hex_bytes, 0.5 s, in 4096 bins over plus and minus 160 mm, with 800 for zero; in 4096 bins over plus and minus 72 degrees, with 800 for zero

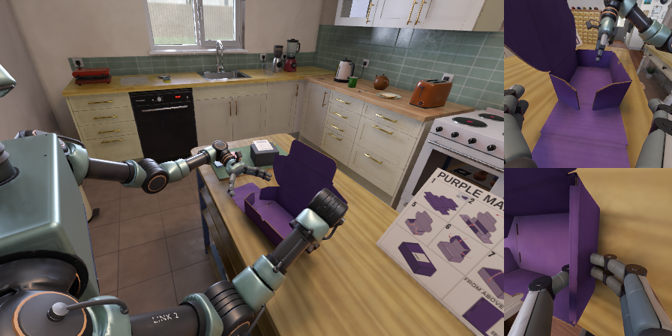R 163 580 526, -9 91 41, 59 38 -71, 6, tips 0 -12 145, 12 11 144, -12 10 145. L 17 549 763, 62 26 -74, -77 0 -64, 126, tips 0 92 133, 12 -92 135, -12 -91 135. Base. Camera 1473, 1 52 85, 100 -3 0

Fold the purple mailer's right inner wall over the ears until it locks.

7F9809817800800800FFF80080080080080F803800800800A4C993A677C980F80A04B8007168818008FD8778008F7870800800800
